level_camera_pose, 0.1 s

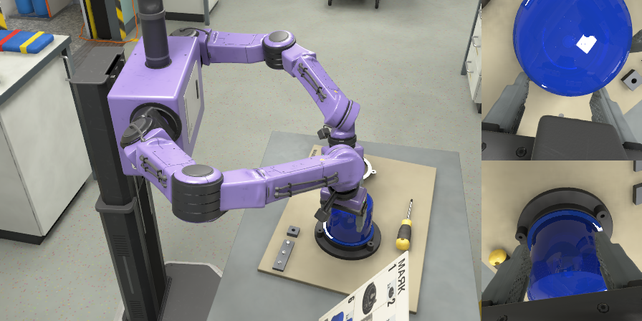R 222 895 914, 13 97 22, -88 1 48, 72. L 236 894 1017, 6 97 -24, -97 1 -23, 71. Base. Camera 1864, -2 61 79, 100 3 0
R556724478513597522412501548072 L559724504506597476403501477071 B500500500

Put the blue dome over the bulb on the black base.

R555724480512597523411500546088 L558724503505597475402500478088
